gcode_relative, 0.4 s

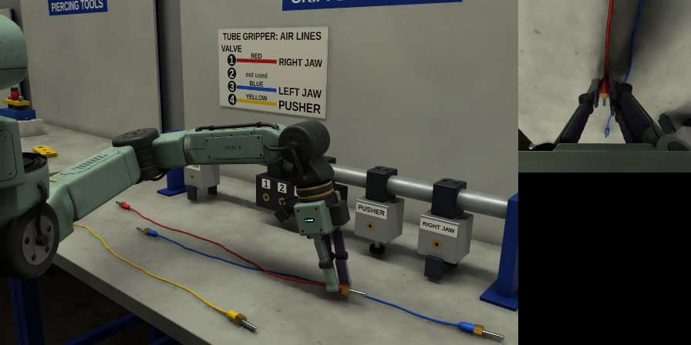R 663 -259 858, 6 -25 -97, 98 20 0, 13. Base. Camera -12 -702 1263, 71 65 -26, 68 -74 0

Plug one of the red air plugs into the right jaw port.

G91 G1 X4.2 Y-5.0 Z30.0 A0.0 B0.0 C0.0 S0.0
